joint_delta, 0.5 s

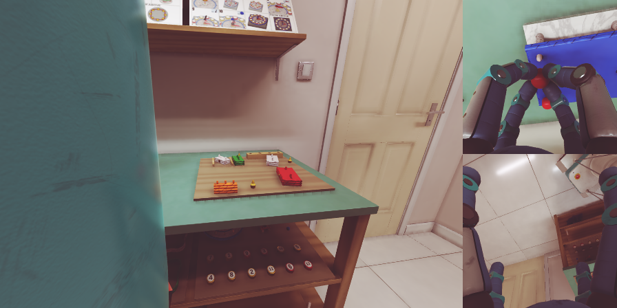R joints 20 146 6 99 -30 102 106, 273 -390 1247, 0 0 -100, 0 100 0, 126, tips 0 -73 123, 72 0 123, 0 72 123, -72 0 123. L joints 79 144 -106 89 113 -77 -34, 70 741 963, 0 -2 -100, -98 -19 0, 12, tips 0 13 123, 13 0 123, 0 -13 123, -13 0 123. Torso joints 397. Base. Head 60 16. Camera 124 81 1036, 49 83 -27, 86 -51 0

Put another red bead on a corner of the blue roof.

Rr500500500 L511498489501491504503488t500489494i484500491m500517491r516500491 B500500500 E500500
